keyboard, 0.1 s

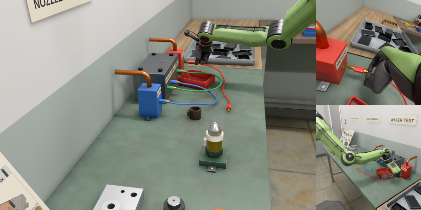R 160 513 1418, -29 95 9, 42 4 91, 0, tips 18 39 106, 19 55 108, 7 45 63, -11 43 56. Base. Camera 1417, -2 45 89, 100 5 0

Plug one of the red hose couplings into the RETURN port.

> a2 w1 k1
